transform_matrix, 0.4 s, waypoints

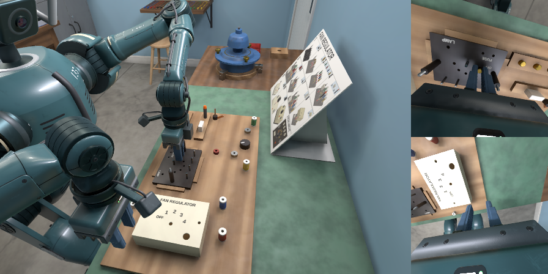R 361 -240 142, 0 0 -100, 0 -100 0, 30. L 367 69 35, 0 -1 -100, 0 100 -1, 10. Base. Camera 560 -424 548, -17 74 -65, 98 20 -3
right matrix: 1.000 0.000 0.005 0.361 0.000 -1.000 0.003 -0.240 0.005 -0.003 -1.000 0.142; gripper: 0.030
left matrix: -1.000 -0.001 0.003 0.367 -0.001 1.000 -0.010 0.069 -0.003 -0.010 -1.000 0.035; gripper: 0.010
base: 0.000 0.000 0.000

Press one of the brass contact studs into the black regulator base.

right matrix: 1.000 0.000 0.000 0.362 0.000 -1.000 0.000 -0.240 0.000 0.000 -1.000 0.142
left matrix: -1.000 -0.001 0.001 0.367 -0.001 1.000 -0.008 0.069 -0.001 -0.008 -1.000 0.021; gripper: 0.000
